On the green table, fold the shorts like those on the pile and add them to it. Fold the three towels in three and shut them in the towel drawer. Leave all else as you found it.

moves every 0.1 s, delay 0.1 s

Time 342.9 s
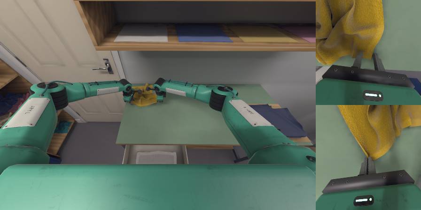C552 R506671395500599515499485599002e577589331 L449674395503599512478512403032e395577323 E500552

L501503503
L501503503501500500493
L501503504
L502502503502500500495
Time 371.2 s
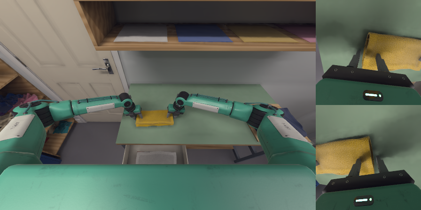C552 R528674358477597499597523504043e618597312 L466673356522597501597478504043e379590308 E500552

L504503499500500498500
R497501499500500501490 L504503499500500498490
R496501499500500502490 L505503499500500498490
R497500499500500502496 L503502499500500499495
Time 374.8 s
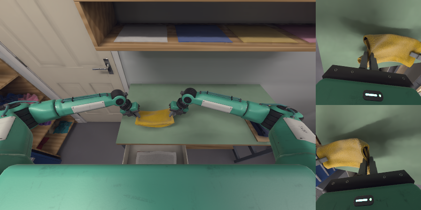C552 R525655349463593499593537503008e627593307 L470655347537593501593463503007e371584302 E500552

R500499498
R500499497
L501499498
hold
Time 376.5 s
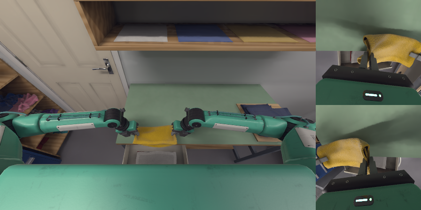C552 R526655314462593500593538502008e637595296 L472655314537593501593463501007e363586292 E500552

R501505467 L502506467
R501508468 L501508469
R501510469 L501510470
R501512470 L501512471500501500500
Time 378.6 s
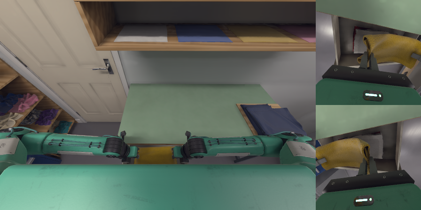C552 R527672287467594500594533500008e637608285 L473672287532595500595468500007e364600284 E500552

R500519498500500496500 L500519497501501504500
R500520498500500495500 L500520498501500505500
R501519499500501495500 L500520499500500505500
R501519499500501495500 L500520499500500505500
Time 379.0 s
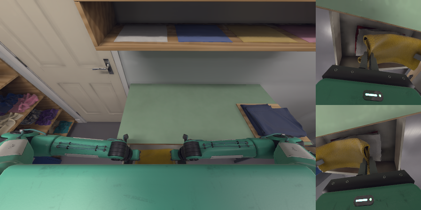C552 R527680286473596500596527500008e633612285 L473680286527596500596473500007e368605284 E500552

R500519499500500495500 L500518499500500505500
R500517499501500495500 L500516499500500504500e510508506
R500514499501500496500 L500514499500500503500e508506505
R501513499500500497500 L499513499500500503500e507506502
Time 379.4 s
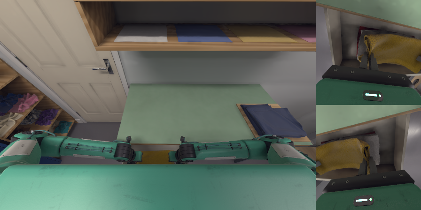C552 R527688286479598500598521500008e629617285 L473688286520598500598480500007e372609286 E500552

R501512500 L500512499e506505501
R500510500500500498500 L500511500501500501500
R500509500 L500509500501500502500
R500508500500500498500 L500508500
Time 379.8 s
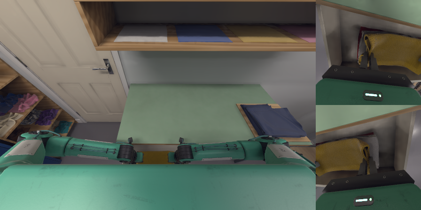C552 R527694286482598500598518500008e627619285 L473694286517598500598483500007e375612286 E500552

R501505500500500498500 L500504500500500501500
hold
R500499499
Re499498504
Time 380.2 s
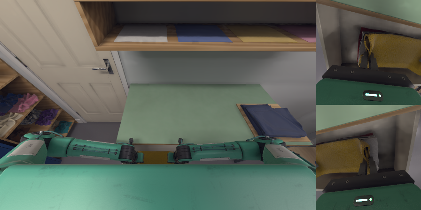C552 R527696286484599500599516500008e626620285 L473696286516599500599484500006e376613286 E500552

hold
hold
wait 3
R500500500 L500500500
hold
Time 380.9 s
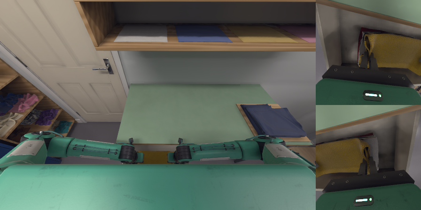C552 R527696286484599500599516500008e626619286 L473696286516599500599484500006e376613286 E500552

hold
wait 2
R501500499500500499510 L500500499500500501503
R501501499500500497508 L500501499500500503510
R501501500500500496500 L499502500500500504500
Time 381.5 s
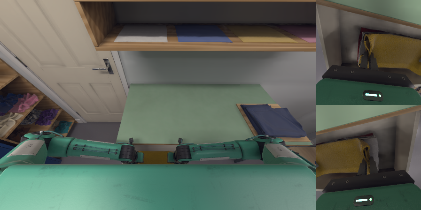C552 R527696286484599500599516500018e626620286 L473696286515599500599485500008e376613287 E500552

R500501500500500497506 L499501500500500503508
R501501499500500497500 L499501499500500503500
R502501499500500497500 L499500499500500503500
R504500499500500496500 L496500499500500503500
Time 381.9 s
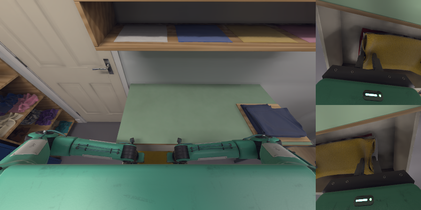C552 R527697286489599500599511500024e624621287 L472697286510599500599490500024e378614288 E500552

R507499499500500496500 L493499499500500504500
R511499499500500496500 L489499499500500504500
R514500499500500496500 L487499499500500504500
R513500499501500496500 L487500499500500504500
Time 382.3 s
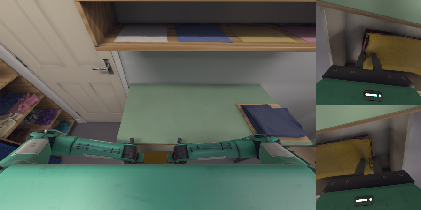C552 R530697286495600500600505500024e624620287 L470697286505600500600495500024e378614288 E500552

R510499499501500496500 L490499499500500504500
R505495499 L494495499e499496504
R502490500500500499503 L498491499e499495505
R500483500 L500483500
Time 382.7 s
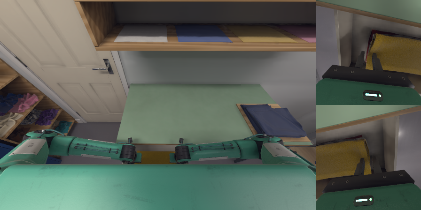C552 R534696286500600500600500500024e625619287 L465696286500600500600500500024e377612288 E500552

R500476499e503491507 L501475500501500500503
R500468499e503489509 L501468499
R499464499e503490509 L501464499
R498459499e502490510 L501459500
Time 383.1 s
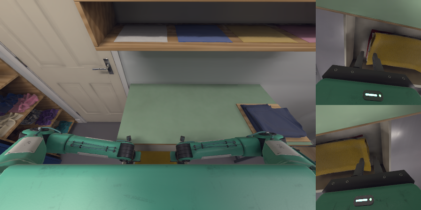C552 R535687286500600500600500500027e626616289 L465687286500600501600500500027e375609290 E500552

R499460499e500490511 L501460499
R500473499 L501474499
L500491499
hold
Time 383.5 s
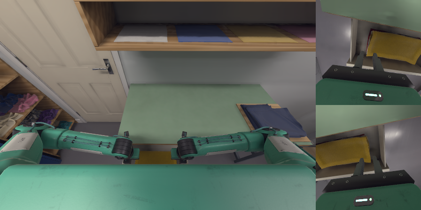C552 R534672286500600501600500500027e627613293 L466672286500600501600500500027e374604292 E500552

hold
B499500500
B493500500
B480500500
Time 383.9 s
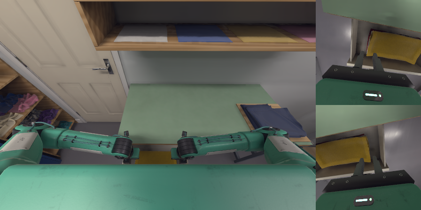C552 R534671286500600500600500500027e627613293 L466671286500600500600500500027e374604292 E500552

B466500500
B454500500
B445500500
B439500500
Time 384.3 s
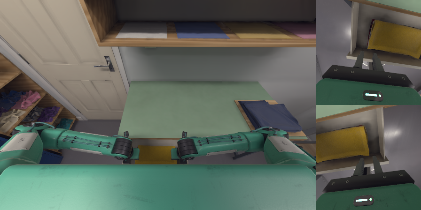C552 R534671285500600500600500500027e627613292 L466671285500600500600500500027e374604291 E500552

B440500500
B442500500
B447500500
B457500500
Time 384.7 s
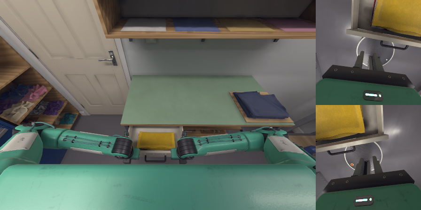C552 R534672286500600500600500500027e627613293 L466671287500600501600500500027e374604293 E500552

B470500500
B484500500
hold
hold
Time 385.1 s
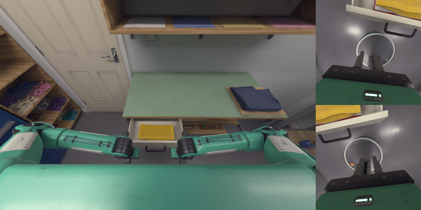C552 R534671288500600501600500500027e627613295 L466671288500600501600500500027e374604295 E500552

hold
hold
hold
hold
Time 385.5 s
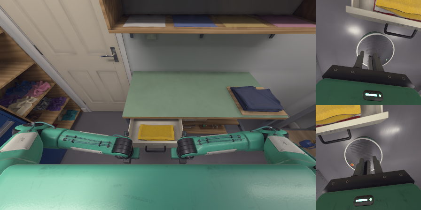C552 R534672286500600500600500500027e627613293 L466671286500600500600500500027e374604292 E500552

hold
R501500500500500500510 L501500500501500500496
R507500500 L509504502507500500500
R513501500500500500516 L516507505513500500495
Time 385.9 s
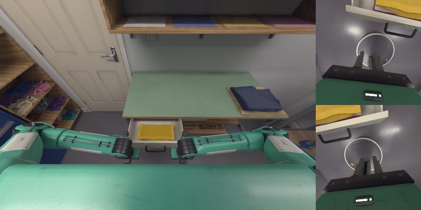C552 R534672286500600500600500500031e627613293 L466672286500600501600500500024e374604292 E500552

R517501500 L520509507516500500500
R517501501500500500509 L520509507516500500496
R516501501 L520510508517499500500
R516502501500500500510 L519510509517499500496e525519504
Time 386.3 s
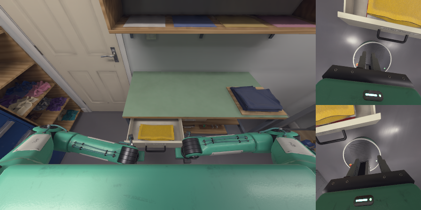C552 R540672287500600500600500500056e633609289 L473675290500598522600500499015e382613294 E500552

R516502500 L518510509516500500500
R516501501500500500511 L517510510517500500500
R516501501 L517510509517500500500
R516502501500500500511 L517510509516500500497
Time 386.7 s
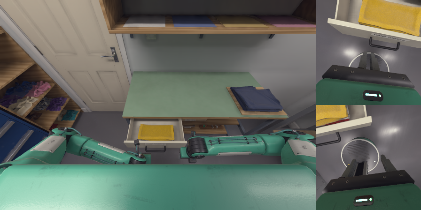C552 R547673288500600500600500500077e639604285 L481680294500590545600500500011e392621294 E500552

R516502500 L516511510516500500500e523513501
R516502500500500500511 L516512511516500500500e523512502
R515501501 L515512512516500500500e522512500
R515501501500500499511 L515512512516501499494e521511499
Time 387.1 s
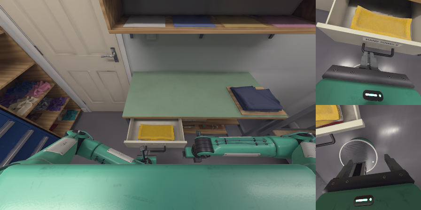C552 R554674288499600500600501500099e645600280 L488685299499576564600500501007e402628294 E500552

R515501501 L514512512516501500500e521510499
R515502500500500500500 L512511511514500500500e521510498
R509501500 L508507507509500500500
hold
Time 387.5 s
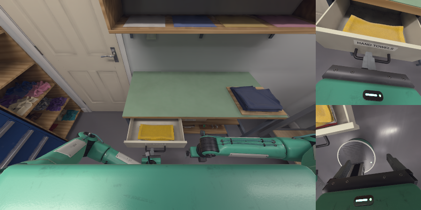C552 R561675289500600500600500500110e649595276 L494690304499560580600500500000e412632294 E500552

hold
R499499499
hold
hold
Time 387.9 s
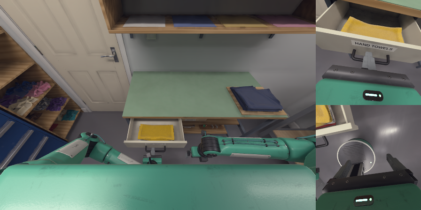C552 R562675289500600500600500500110e650594276 L495691305500557582600500500000e413633294 E500552

L500499503
L499499508
L499499511
L499499511
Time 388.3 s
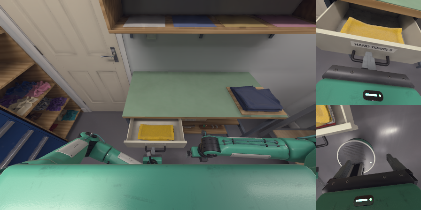C552 R562675289500600500600500500110e650594276 L495691307500558582600500500000e412632294 E500552

L499499512
L499500514e499494507
L499500517e499492509
L499500521e499492509
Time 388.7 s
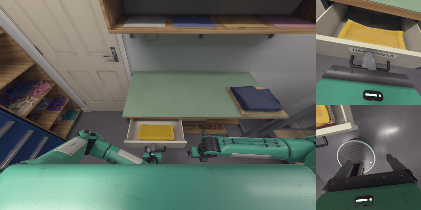C552 R562675289500600500600500500110e650594276 L495691312500558582600500500000e412631296 E500552

L499499525e498492509
L499499527e498491510
L499499530e498490510
L499499532e499490511
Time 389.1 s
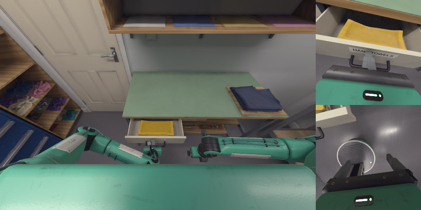C552 R562675289500600500600500500110e650594276 L495691322500558581600500500000e411627300 E500552

L499499533e499490511
L499499535e500490511
L499499535e500490510
L499499533e501490510
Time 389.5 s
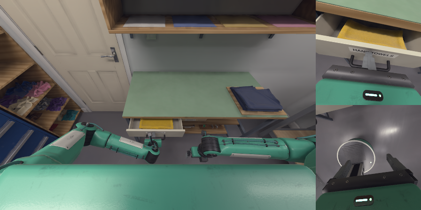C552 R562675289500600500600500500110e650594276 L495691335500558581600500500000e411623304 E500552

L499499532e502491509
L499498530e502492509
L499499527e502493508
L499499524e502494507
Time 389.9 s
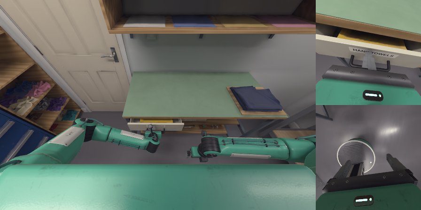C552 R562675289500600500600500500110e650594276 L495691348500558581600500500000e411620308 E500552

L499498521e502495505
L499498517e502496504
L498499513e502496504
L499499510
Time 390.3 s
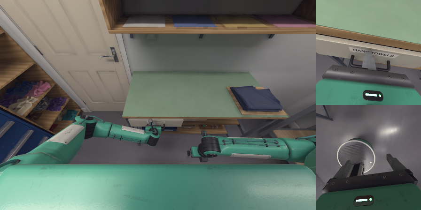C552 R562675289500600500600500500110e650594276 L495691357500558581600500500000e412618310 E500552

L499499509
L499499508
L499499507
L499499506
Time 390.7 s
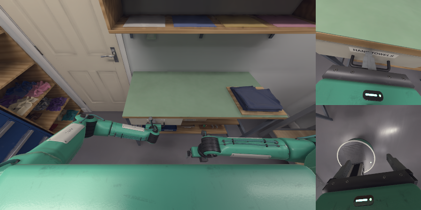C552 R562675289500600500600500500110e650594276 L495691361500558582600500500000e413617311 E500552

L499499504
L499499503
hold
hold
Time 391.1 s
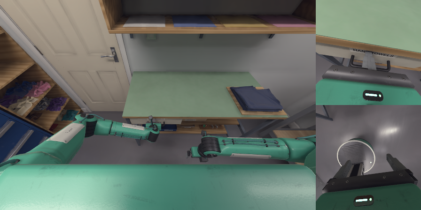C552 R562675289500600500600500500110e650594276 L495691363500558582600500500000e413616311 E500552

L498495494500500500510
L498491486499500500509e495497500
L498491480498500499500e494497500
L498490478498500499503
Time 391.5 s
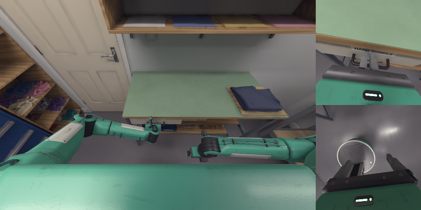C552 R562675289500600500600500500110e650594275 L495689359500559581600500500008e411616311 E500552

L498491477498500500500
L497493476497500500516
L496495475495499500500e493500497
L494495474493499500517e492498498
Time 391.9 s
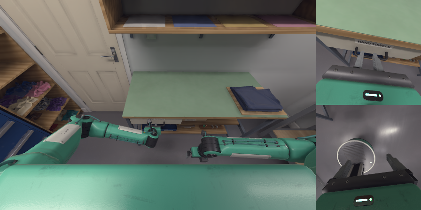C552 R562675289500600500600500500110e650594275 L494686350500562578600500500027e408616310 E500552

L491495473492500500500e489497497
L488496471492500500517e486497495
L485497469491500500500e483497494
L482497469491500500516e481496493
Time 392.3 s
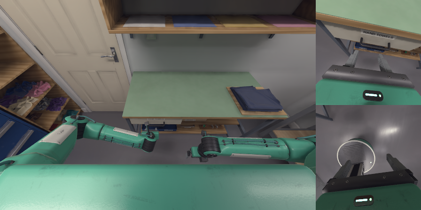C552 R562675289500600500600500500110e650594275 L490684338500571570600500500061e403615308 E500552

L480497468492500500500e479496491
L478497467492500500517e478495489
L475498465491500500500e476495487
L473498464491500500516e474493487
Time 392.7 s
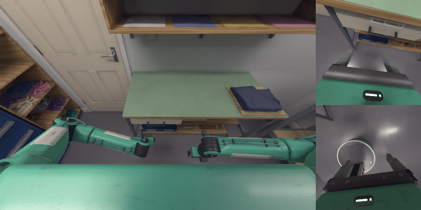C552 R562675289500600500600500500110e650594275 L482683324500580561600500500094e394613304 E500552

L471499462492500501500e474493485
L473499464492500501500e475493484
L482500477495500500500e484495489
hold
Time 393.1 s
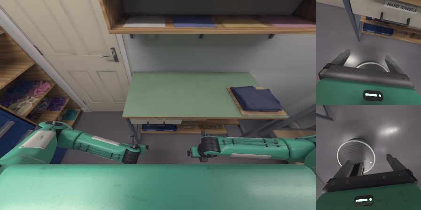C552 R562675289500600500600500500110e650594276 L470683309500586550600500500110e384611298 E500552

hold
L501499500
L500499499
hold
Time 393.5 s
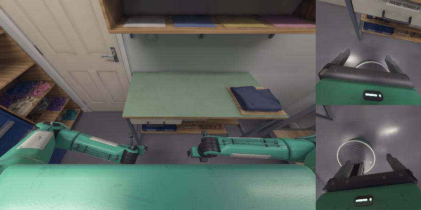C552 R562675289500600500600500500110e650594276 L470683308500586550600500500110e382610296 E500552

hold
hold
hold
hold
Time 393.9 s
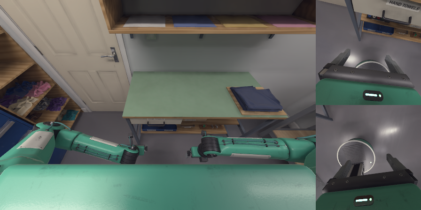C552 R562675289500600500600500500110e650594276 L470683308500586550600500500110e382610297 E500552

hold
hold
hold
hold
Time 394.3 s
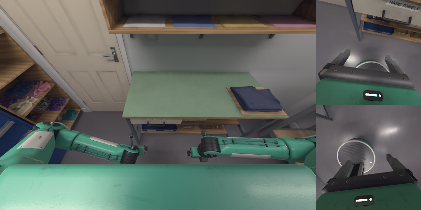C552 R562675289500600500600500500110e650594276 L470683308500586550600500500110e382610297 E500552

done
